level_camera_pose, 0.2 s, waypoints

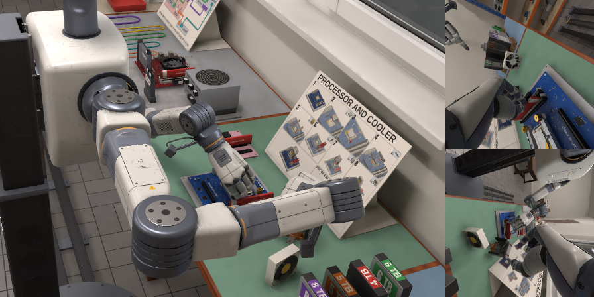R 241 769 921, 38 77 52, -80 0 60, 16, tips 15 25 124, 15 69 125, 7 43 74, -10 41 66, -21 39 59. L 119 927 1170, 46 86 20, -39 0 92, 0, tips 14 -43 123, 21 -53 126, 4 -51 125, -13 -51 122, -28 -53 110. Camera 1008, 5 56 83, 100 -8 0
R560692480538577552420500560016t500500500i500500500m500500500r500500500l500500500 L530732542546586520461500592000t500500500i500500500m500500500r500500500l500500500

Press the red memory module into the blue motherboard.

R560692480538577552420500560017r500500499l501500500 L530734542546586520461500592000t501496499i500503500r500500499l500501500
